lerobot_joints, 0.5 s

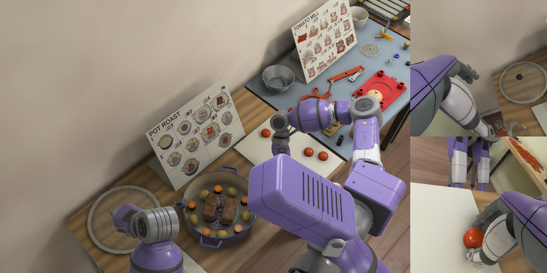R joints 119 74 -111 99 122 -77 -114, 364 -318 767, 0 0 -100, -62 78 0, 36, tips 15 21 124, 24 73 126, 6 72 126, -10 41 66. L joints 126 53 -40 103 74 -115 38, 498 275 1167, 0 0 -100, -100 0 0, 96, tips 15 12 123, 23 -106 124, 6 -106 125, -10 -40 67. Torso joints 336. Base. Camera 86 533 2196, 35 -47 -81, -81 -59 -1
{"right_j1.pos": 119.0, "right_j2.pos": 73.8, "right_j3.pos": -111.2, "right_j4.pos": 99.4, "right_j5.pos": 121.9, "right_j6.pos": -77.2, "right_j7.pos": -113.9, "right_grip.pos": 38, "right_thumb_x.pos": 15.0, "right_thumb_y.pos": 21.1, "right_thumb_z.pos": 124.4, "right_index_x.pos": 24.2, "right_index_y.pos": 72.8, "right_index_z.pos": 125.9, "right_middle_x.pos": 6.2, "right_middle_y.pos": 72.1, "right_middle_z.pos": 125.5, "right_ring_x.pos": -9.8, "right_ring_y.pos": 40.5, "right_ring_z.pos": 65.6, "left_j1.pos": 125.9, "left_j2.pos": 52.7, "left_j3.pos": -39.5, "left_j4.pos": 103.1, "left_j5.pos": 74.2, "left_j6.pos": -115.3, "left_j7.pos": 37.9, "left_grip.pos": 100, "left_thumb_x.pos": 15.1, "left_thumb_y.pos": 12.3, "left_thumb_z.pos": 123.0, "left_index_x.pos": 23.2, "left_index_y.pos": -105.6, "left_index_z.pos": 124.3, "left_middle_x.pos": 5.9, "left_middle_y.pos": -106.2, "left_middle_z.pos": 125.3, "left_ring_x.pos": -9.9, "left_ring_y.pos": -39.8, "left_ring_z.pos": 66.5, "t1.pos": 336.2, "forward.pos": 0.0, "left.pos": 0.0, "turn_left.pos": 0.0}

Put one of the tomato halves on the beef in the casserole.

{"right_j1.pos": 120.6, "right_j2.pos": 74.7, "right_j3.pos": -109.9, "right_j4.pos": 101.1, "right_j5.pos": 121.8, "right_j6.pos": -79.2, "right_j7.pos": -111.4, "right_grip.pos": 19, "right_thumb_x.pos": 15.9, "right_thumb_y.pos": 29.6, "right_thumb_z.pos": 123.6, "right_index_x.pos": 23.6, "right_index_y.pos": 66.7, "right_index_z.pos": 125.0, "right_middle_x.pos": 6.3, "right_middle_y.pos": 67.0, "right_middle_z.pos": 124.6, "right_ring_x.pos": -9.8, "right_ring_y.pos": 40.5, "right_ring_z.pos": 62.6, "left_j1.pos": 125.9, "left_j2.pos": 52.7, "left_j3.pos": -39.5, "left_j4.pos": 103.1, "left_j5.pos": 74.2, "left_j6.pos": -115.4, "left_j7.pos": 38.0, "left_grip.pos": 100, "left_thumb_x.pos": 15.1, "left_thumb_y.pos": 12.0, "left_thumb_z.pos": 123.1, "left_index_x.pos": 22.6, "left_index_y.pos": -105.7, "left_index_z.pos": 124.2, "left_middle_x.pos": 5.5, "left_middle_y.pos": -106.2, "left_middle_z.pos": 125.3, "left_ring_x.pos": -9.9, "left_ring_y.pos": -39.8, "left_ring_z.pos": 66.4, "t1.pos": 336.1, "forward.pos": 0.0, "left.pos": -0.3, "turn_left.pos": 0.0}
